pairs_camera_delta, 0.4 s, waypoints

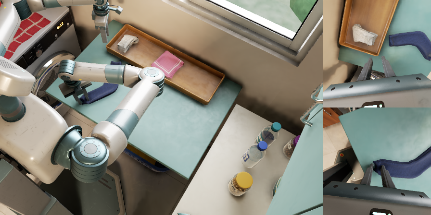R -372 -36 1505, 2 43 90, 86 -47 21, 29. L -276 -349 1569, -5 49 87, -7 87 -50, 34. Base. Camera 2205, 5 -47 -88

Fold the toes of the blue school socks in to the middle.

R: position x=+18 y=-5 z=+13 rotation rx=+1.0 ry=+2.1 rz=-0.8 grip=-20 | L: position x=+0 y=+0 z=+2 rotation rx=+0.2 ry=-0.2 rz=+0.0 | base forward=+0 left=+0 turn_left=+0.0
